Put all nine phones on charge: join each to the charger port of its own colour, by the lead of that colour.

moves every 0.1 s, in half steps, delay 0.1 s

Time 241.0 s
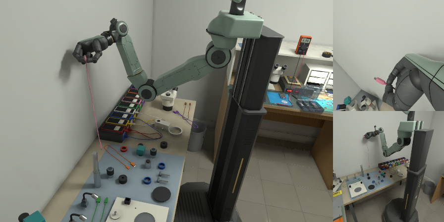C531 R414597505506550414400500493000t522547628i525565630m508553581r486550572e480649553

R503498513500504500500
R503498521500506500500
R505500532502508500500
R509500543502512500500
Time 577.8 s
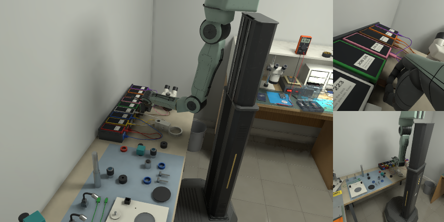C531 R465740638474596506523500597000t521547628i525565631m508554576r487552568e545665556

hold
R485496501t503509495i502490494m500500501
R492498500t502502498i500497497m500499506r500498505
R496500499t501494500i499506499m500498509r500497509
R500500498t502491501i499509500m500499507r500499508
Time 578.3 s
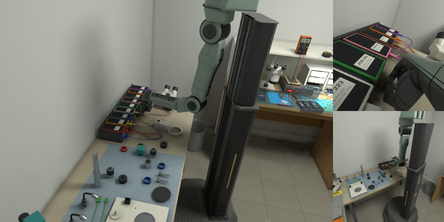C531 R465740637474596506523500597000t521547628i525565631m508553580r487550571e546665556

Ri499509500r500499507
R502498500i499506501m500500503
R506484499t500499500i500502500
R513470497i500499500m500500504
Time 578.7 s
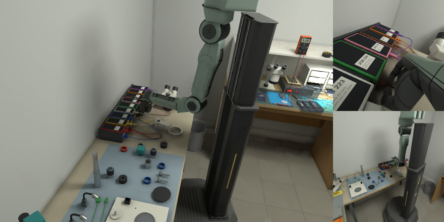C531 R465739637474596506523500597006t523539629i524575631m508552586r487549579e547665555

R524456491i500499500
R533444480
R520432463
R497428444500498500500
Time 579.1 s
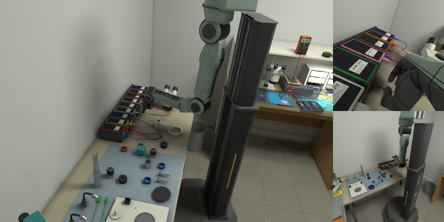C531 R471728634474596506523500597005t522539629i524574631m508552589r487549580e554666550

R476444426500490500500
R466470414498484500500
R459488408498480502500
R456498405497476504500
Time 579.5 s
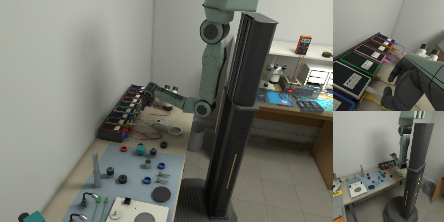C531 R466718617473596505515500599005t523539629i524574631m508552589r487549580e559666548

R456500403497474504500
R456500403497474504500
R456502403497474504500
R456502403497474504500
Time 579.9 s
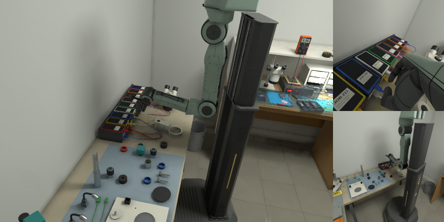C531 R456717596471596499496500600005t523539629i524574631m508552589r487549580e562665548

R461502402497474504500
R465502401497474504500
R472502398498474502500
R476500397497474504500
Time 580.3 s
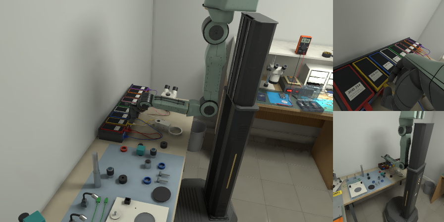C531 R449718575470595493478500598005t523539629i524574631m508552589r487549580e562666550

R480500396495474503500
R487502395495474503500
R493502394497474504500
R499500396498476502500
